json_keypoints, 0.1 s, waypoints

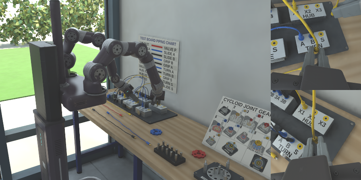R 575 -113 857, 45 46 -77, 67 -74 -5, 12. L 465 -11 869, 62 -26 -74, -39 -92 0, 11. Base. Camera -572 -1418 1517, 56 77 -31, 81 -59 1
{"right": {"points": [521.2, -168.6, 949.0, 564.4, -101.7, 857.9, 585.7, -125.0, 856.4]}, "left": {"points": [390.2, 20.7, 957.4, 458.4, -25.5, 868.7, 470.8, 3.4, 868.8]}, "base": [0.0, 0.0, 0.000]}

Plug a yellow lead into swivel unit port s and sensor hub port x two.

{"right": {"points": [595.1, -105.1, 932.0, 643.3, -42.9, 840.8, 656.9, -58.0, 840.0]}, "left": {"points": [451.1, -19.1, 930.1, 521.9, -60.2, 841.7, 529.7, -41.8, 841.7]}, "base": [0.2, 0.9, 0.000]}
